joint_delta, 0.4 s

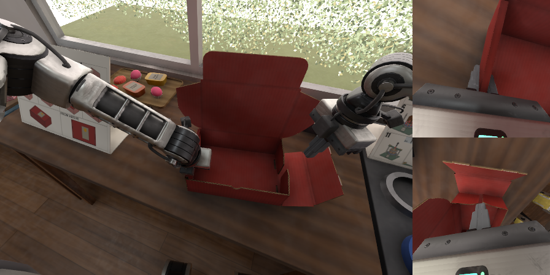R joints 101 55 -111 112 -84 69 -55, 410 -202 142, 2 15 -99, -94 -33 -6, 0. L joints 91 24 -127 113 -131 59 -74, 412 93 19, 37 -1 -93, -2 -100 0, 10. Torso joints 372. Base. Head 8 50. Camera 114 11 502, 64 9 -76, 15 -99 0

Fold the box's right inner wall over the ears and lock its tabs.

R517590497481538510225501 L473492490481459492521499 T499 B500500500
